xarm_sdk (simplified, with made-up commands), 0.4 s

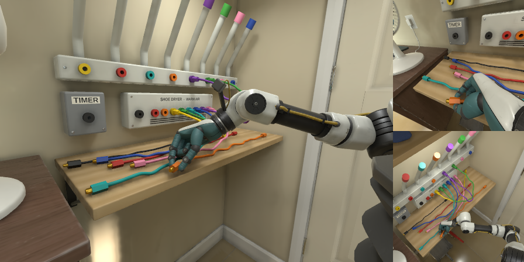R 473 -262 808, 13 66 -74, 97 -23 -4, 3, tips 10 33 124, 16 58 125, 7 45 63, -10 43 56, -22 42 51. Base. Camera 258 113 979, 40 -90 -20, -91 -41 3
arm.set_servo_cartesian([473.3, -261.6, 808.2, -177.0, -42.0, 74.5])
arm.set_gripper_position(30)
arm.move_thumb(9.6, 32.8, 124.2)
arm.move_index(16.4, 57.6, 124.9)
arm.move_middle(6.6, 44.8, 62.5)
arm.move_ring(-10.0, 42.8, 55.9)
arm.move_little(-21.8, 41.5, 51.0)
base.move(0.0, 0.0, 0.0)

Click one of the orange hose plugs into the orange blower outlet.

arm.set_servo_cartesian([475.4, -262.0, 822.1, -176.9, -41.9, 74.6])
arm.set_gripper_position(0)
arm.move_thumb(16.6, 53.8, 117.2)
arm.move_index(19.4, 39.6, 117.9)
arm.move_middle(6.6, 45.5, 61.8)
arm.move_ring(-10.0, 43.8, 54.9)
arm.move_little(-21.8, 42.5, 50.0)
base.move(0.1, 0.0, 0.0)
